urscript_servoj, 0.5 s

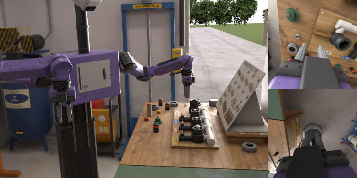R joints 144 78 48 126 -37 -115 113, 390 -310 187, 0 0 -100, -50 -86 0, 23. L joints 131 129 66 119 -53 -140 93, 269 556 90, 0 -1 -100, 72 -69 1, 43. Torso joints 752. Base. Camera 1395 -799 553, -75 62 -23, 65 76 -4
servoj([2.5211, 1.3630, 0.8389, 2.2076, -0.6502, -2.0022, 1.9767]) # right
rq_move(192) # right
servoj([2.2782, 2.2536, 1.1454, 2.0810, -0.9281, -2.4431, 1.6241]) # left
rq_move(139) # left
set_torso([0.752])
set_base([0.000, 0.000, 0.0000])

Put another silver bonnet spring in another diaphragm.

servoj([2.5199, 1.3635, 0.8383, 2.2078, -0.6524, -2.0010, 1.9758]) # right
servoj([2.2283, 2.4054, 1.1505, 1.9820, -1.1732, -2.2620, 1.3286]) # left
set_base([0.000, 0.000, -0.0004])
